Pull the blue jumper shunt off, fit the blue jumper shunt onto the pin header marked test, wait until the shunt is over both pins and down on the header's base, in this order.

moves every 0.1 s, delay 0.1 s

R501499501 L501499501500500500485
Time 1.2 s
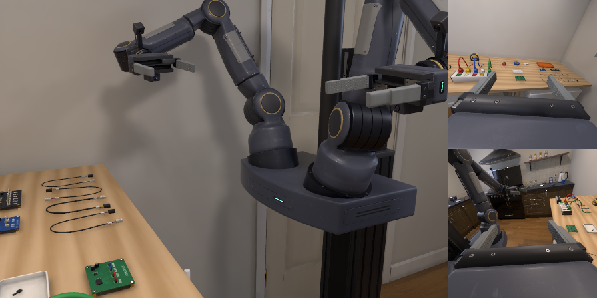C513 R470504493564515425424508436110e493462574 L546511398403513481480493598110e589450465

L498501500
L493504500500499498500
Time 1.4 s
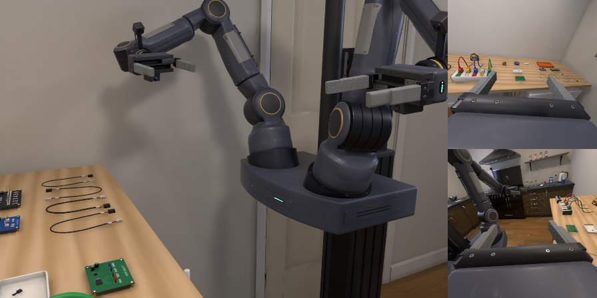C513 R470503493565515425424508436110e493462574 L545511398403513481480493598110e589450465

L484510499501499496500
L473515498501498494500
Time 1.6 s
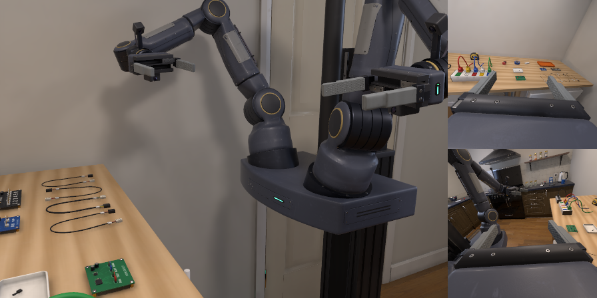C513 R470503493564515425424508436110e493462574 L542513398403516480479493597096e589450466

L463521496502497493500
R501500500 L458524496502497491500
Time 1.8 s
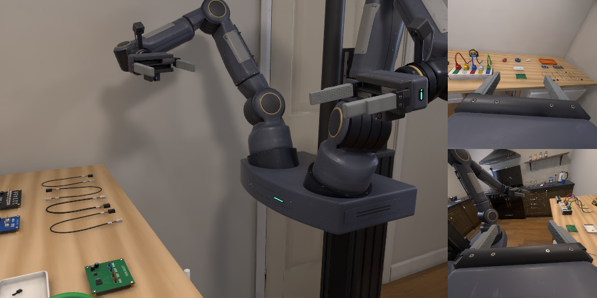C513 R470503493564515425424508436110e493462575 L534517397405521478476493597095e590451466

L454526496502496490500
L454526495502496490500
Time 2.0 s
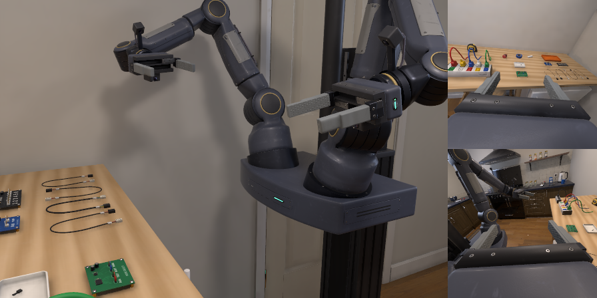C513 R470504493564515425424508436110e493462574 L524523396407528477474493596095e592451464

L453527495502496490500
L454527495502496490500
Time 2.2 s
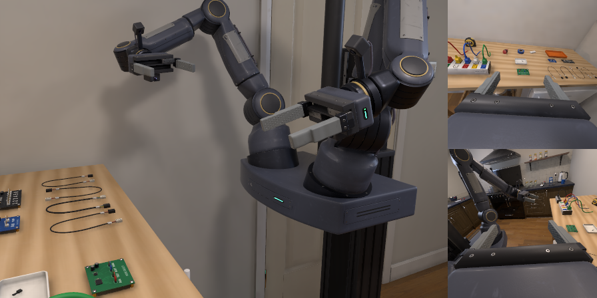C513 R470504493564515425424508436110e493462574 L514529395410535475471494595095e593452457

L455526495502496490500
L454527495502496490500
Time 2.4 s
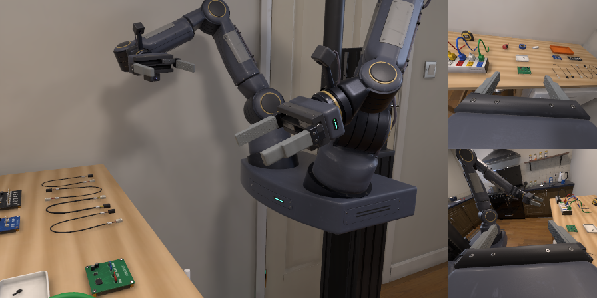C513 R470504492564515425424508436110e493462574 L504534394413541473468494594095e593453449

L457526495502496491500
L461525496502497491500
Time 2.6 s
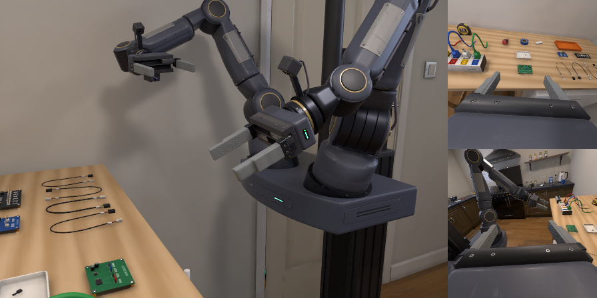C513 R470504492564515425424508436110e493462574 L495540393417547471465495593095e590456439

L464523496502498491500
L466524496502498492500
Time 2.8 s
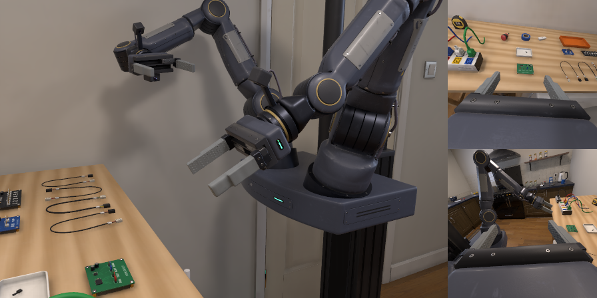C513 R470504492564515425424508436110e493462575 L487545392421553470463496593095e585459431

L466525496501497492500
L466527494501497492500
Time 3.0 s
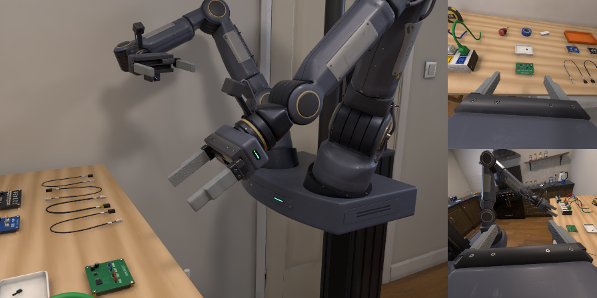C513 R470504492564515425424508436110e493462575 L479551391424558470461497592095e576461427

L465528492501497491500
L466529491501497492500
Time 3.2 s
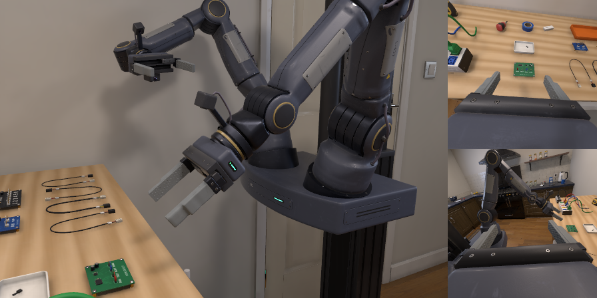C513 R470504492564515425424508436110e493462575 L472557389429563469459499591095e563462427

L468526491
L474522492500499499500e460516499
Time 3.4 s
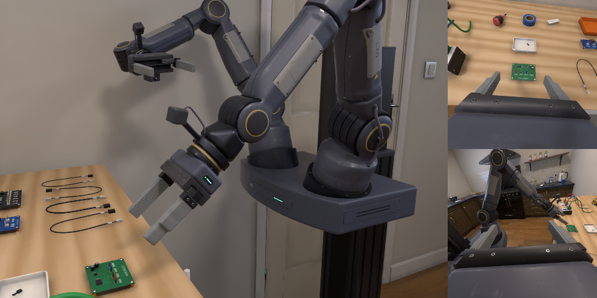C513 R470504493564515425424508436110e493462575 L464563388432566468458500591095e552465427

L483515494500499500500
L490508498
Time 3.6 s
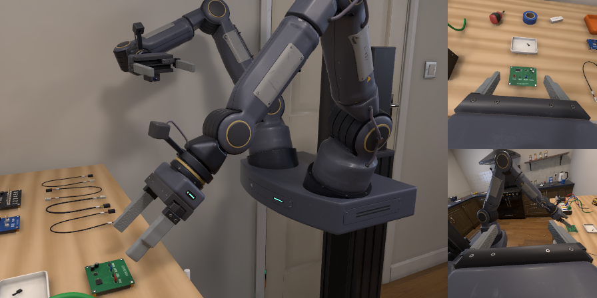C513 R470504492564515425424508436110e493462575 L460567386432566468458500591095e546468428

hold
hold
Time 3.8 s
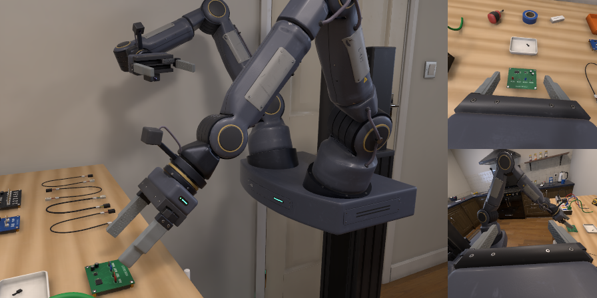C513 R470504493564515425424508436110e493462575 L459567386432566468457500590095e544469428

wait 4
L502498500
hold
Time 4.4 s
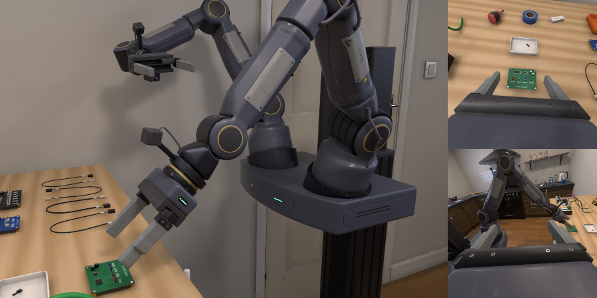C513 R470504493564515425424508436110e493462575 L459567386432566468457500590095e545468428

hold
hold
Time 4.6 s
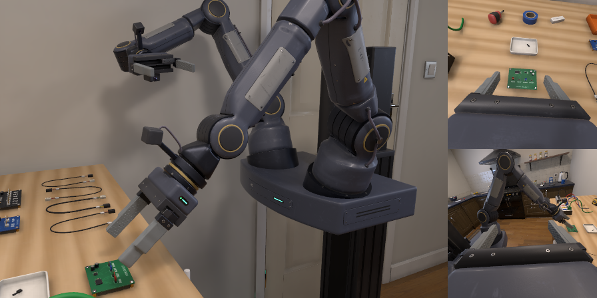C513 R470504493564515425424508436110e493462575 L459567386432566468457500590095e545468428

L499501501500500500460
L497502501500500500460
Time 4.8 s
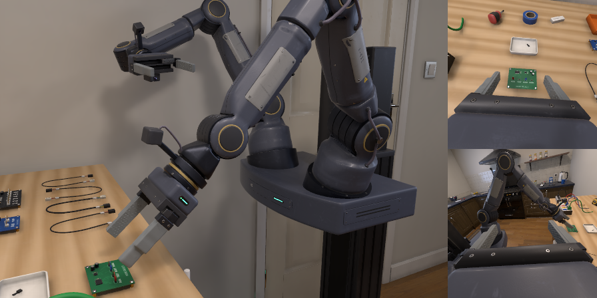C513 R470504493564515425424508436110e493462575 L459567386432566468457500590095e544469428

L494504502500499500460
L492506503e483504507
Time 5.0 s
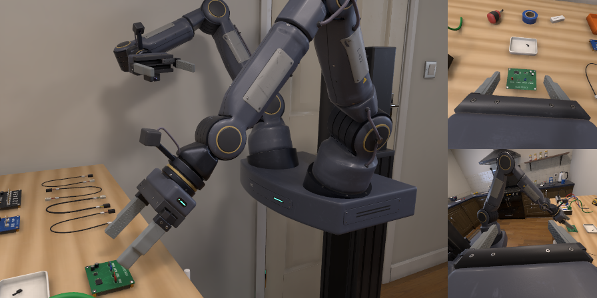C513 R470504492564515425424508436110e493462575 L458568386432566468457500590090e543469428

L492505503500500500460e485504507
L495503502500500500460e489503505
